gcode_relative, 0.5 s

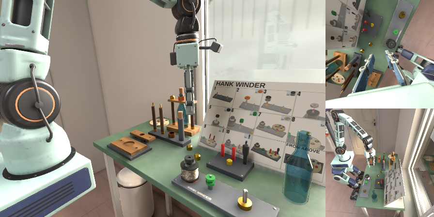R 395 -203 1009, 1 0 -100, -87 -49 -1, 40. Base. Camera -71 -485 1157, 73 62 -27, 63 -77 -8

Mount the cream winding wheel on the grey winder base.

G91 G1 X69.6 Y97.9 Z0.2 A0.0 B0.3 C6.7 S39.9
